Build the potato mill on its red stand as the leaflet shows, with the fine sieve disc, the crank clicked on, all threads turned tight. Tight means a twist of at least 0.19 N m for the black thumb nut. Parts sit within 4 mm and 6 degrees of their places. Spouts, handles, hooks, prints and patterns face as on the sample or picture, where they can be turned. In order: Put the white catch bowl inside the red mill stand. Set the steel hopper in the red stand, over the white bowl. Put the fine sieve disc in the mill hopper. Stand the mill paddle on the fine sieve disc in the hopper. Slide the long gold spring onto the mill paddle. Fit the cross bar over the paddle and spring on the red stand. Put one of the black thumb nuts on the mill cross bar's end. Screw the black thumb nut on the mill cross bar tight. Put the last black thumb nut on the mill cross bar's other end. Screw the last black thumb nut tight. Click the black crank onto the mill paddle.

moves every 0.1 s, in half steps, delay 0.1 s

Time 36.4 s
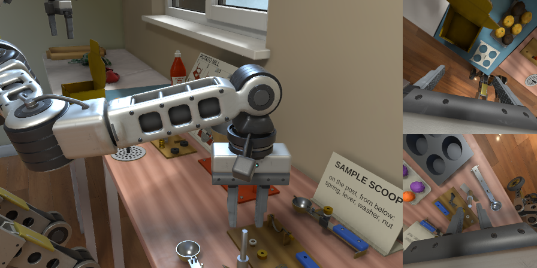C522 R521586370500600500400500499030e450546365 L369549602500600500575500434110e306507569

R500542502
R500548502
R498550500
R500540500
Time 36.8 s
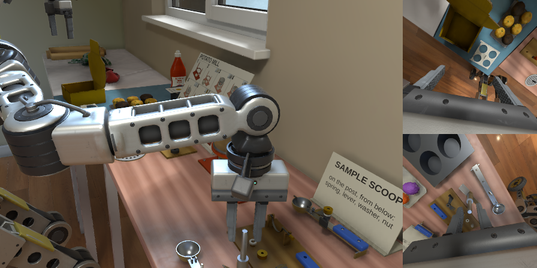C522 R521595370500600500400500499030e449547364 L369549602500600500575500434110e306507569

R500526500
R500514500
R500506500
hold
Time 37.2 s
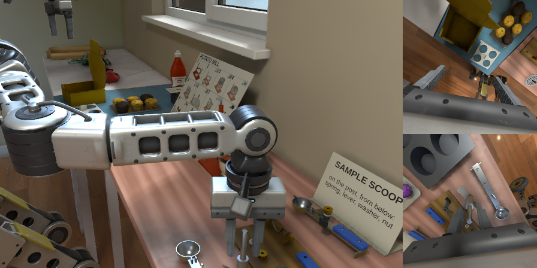C522 R521601370500600500400500499030e449547364 L369549602500600500575500434110e306507569

hold
R500500500500500500470
hold
hold
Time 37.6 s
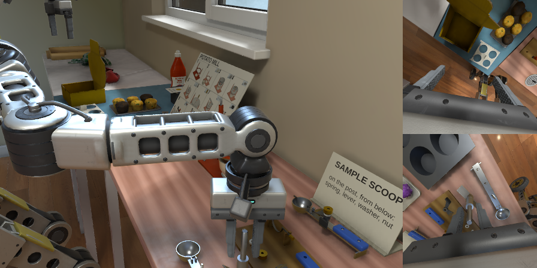C522 R521601370500600500400500499015e449547364 L369549602500600500575500434110e306507569

hold
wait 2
R500488500
R500472504
R501454526
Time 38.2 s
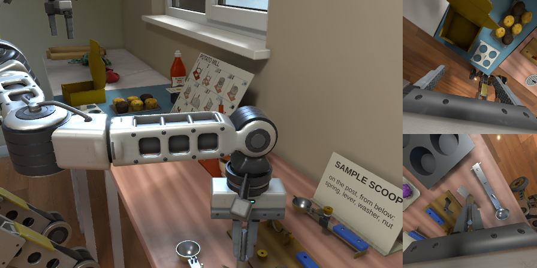C522 R521601370500600500400500499009e449547364 L369549602500600500575500434110e306507569

R503442551
R502440575500502500500
R501444591
R502446599500502500500
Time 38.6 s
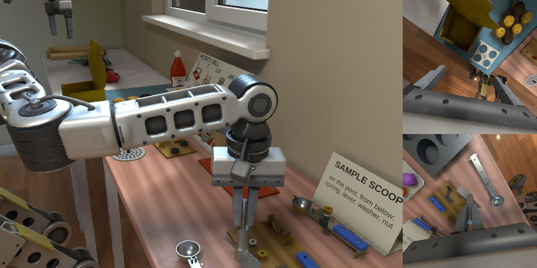C522 R521590380500600500400500500009e451546365 L369549602500600500575500434110e306507569

R502446599
R502448599500502500500
R502448599
R502446597500504500500
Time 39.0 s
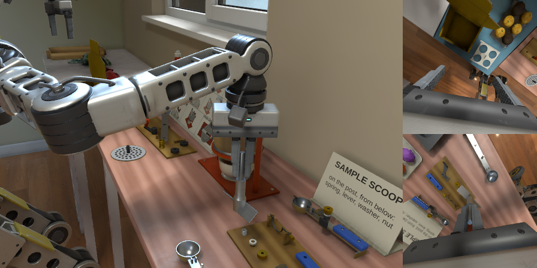C522 R521578401500600500400500501009e458541371 L369549602500600500575500434110e306507569

R502446597e537460548
R504448599502502500500
R504446597502502500500
R502448597500502500500
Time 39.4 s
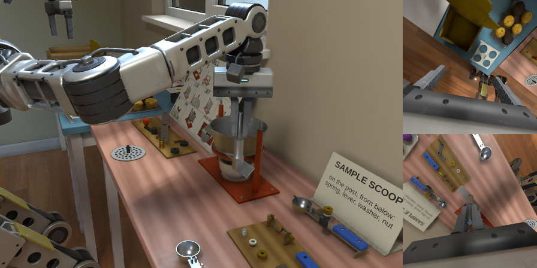C522 R522567422500600500400500503009e466534382 L369549602500600500575500434110e306507569

R502448599500502500500
R502454603500502500500
R502464603500502500500
R502484601500502500500
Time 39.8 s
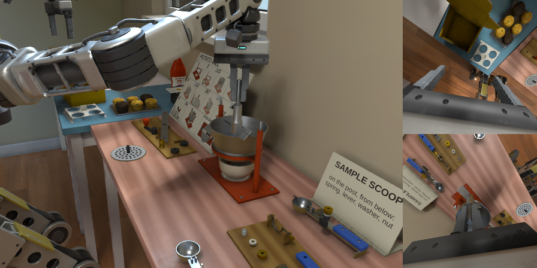C522 R523556444500600500400500505009e474525397 L369549602500600500575500434110e306507569

R502508595500504498500
R503540573
R501560544
R500554518
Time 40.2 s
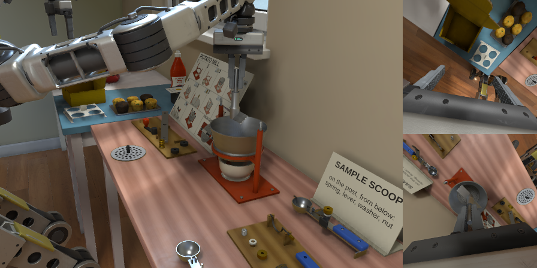C522 R523558464500600499400500507009e477523411 L369549602500600500575500434110e306507569

R500536504
R500520500
hold
R500502500
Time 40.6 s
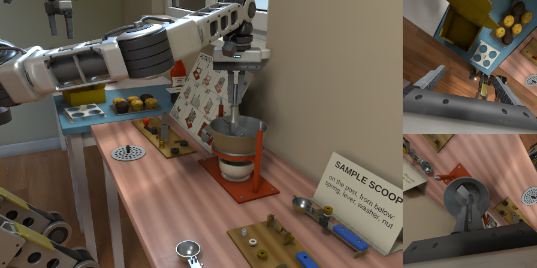C522 R523567466500600500400500507009e478526411 L369549602500600500575500434110e306507569

hold
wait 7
R502498500
R506500503
R508502505
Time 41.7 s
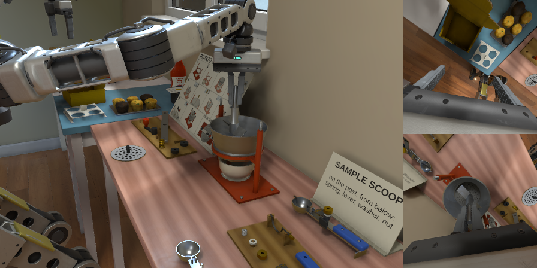C522 R523568466500600500400500507009e478527411 L369549602500600500575500434110e306507569

R508504505e501492510
R508504505500502500500
R508504505
R506508503
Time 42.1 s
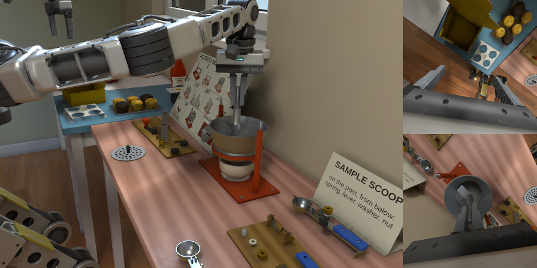C522 R525568467500600500400500508009e479526413 L369549602500600500575500434110e306507569

R504508500
R502508500
R502510500500502500500
R500510500
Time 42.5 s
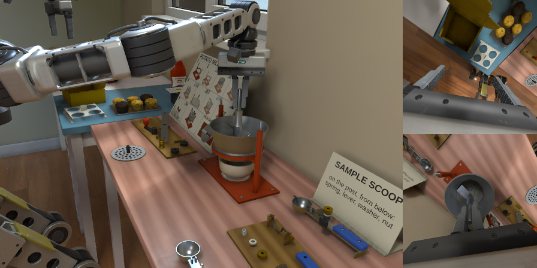C522 R526570467500600500400500508009e479526414 L369549602500600500575500434110e306507569

R500510500
R500508502
R500508500
R500510500
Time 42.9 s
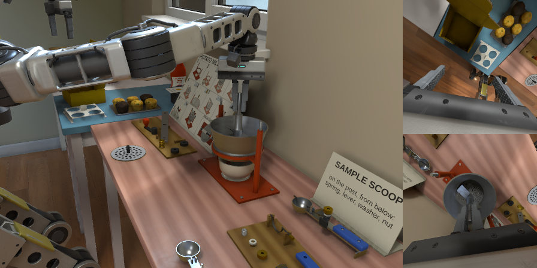C522 R526573468500600500400500509009e479527414 L369549602500600500575500434110e306507569

R500510500
R500510500
R500510500
R500510500
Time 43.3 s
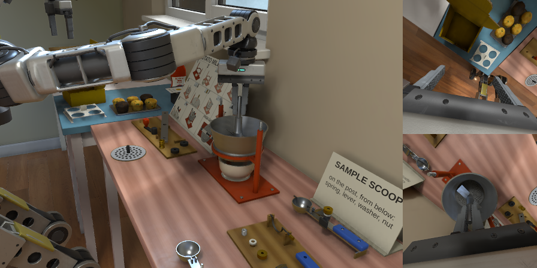C522 R526575468500600500400500509009e479528414 L369549602500600500575500434110e306507569

R500508500
R500508500
R500510500
R500510500
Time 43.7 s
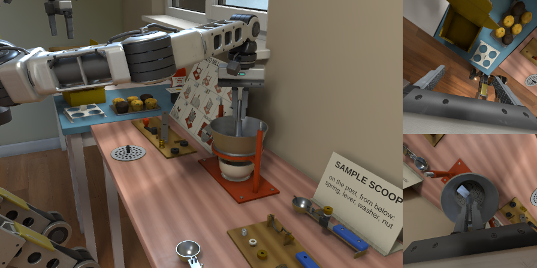C522 R526578468500600500400500509009e479529413 L369549602500600500575500434110e306507569

R500510500
R498510500
R498510500
R500506500
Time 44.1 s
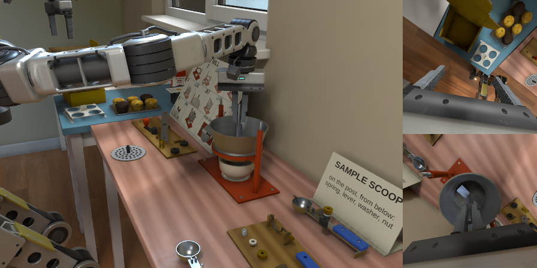C522 R526580468500600500400500509009e479530413 L369549602500600500575500434110e306507569

hold
hold
hold
R500500500500500500511
R500498500
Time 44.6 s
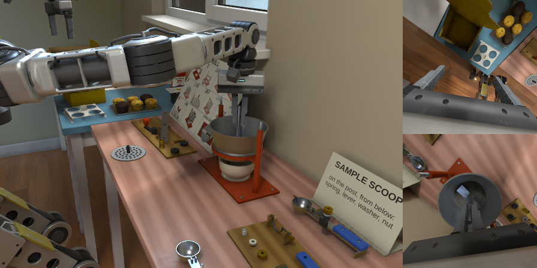C522 R526581468500600500400500509009e480531413 L369549602500600500575500434110e306507569

R500488500
R500474500
R498450502
R496430504
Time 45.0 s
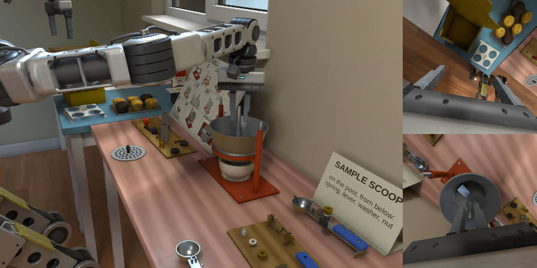C522 R526578468500600500400500509020e479530413 L369549602500600500575500434110e306507569

R483424512
R465434525500498500500
R446468541500496500500
R430504551500494500517
